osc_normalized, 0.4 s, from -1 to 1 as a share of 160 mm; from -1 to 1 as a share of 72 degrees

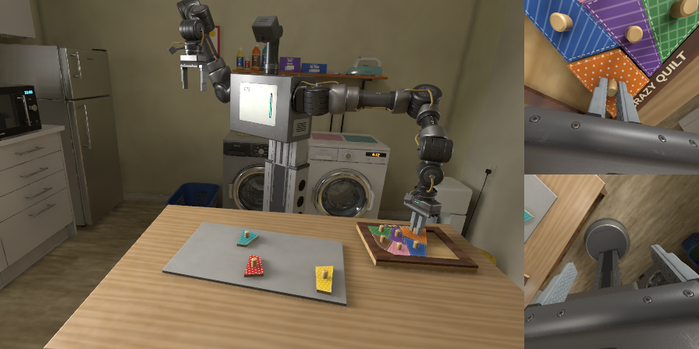R 360 -140 473, 0 0 -100, 0 -100 0, 110. L 56 699 48, -1 0 -100, -51 -86 0, 14. Base. Camera 1127 900 543, -72 -62 -32, -66 75 5

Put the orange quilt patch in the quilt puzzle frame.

[0.000, 0.000, 0.000, 0.000, 0.000, 0.000, -1.00, 0.003, -0.012, -0.025, 0.000, 0.000, 0.000, 0.99, 0.000, 0.000, 0.000]
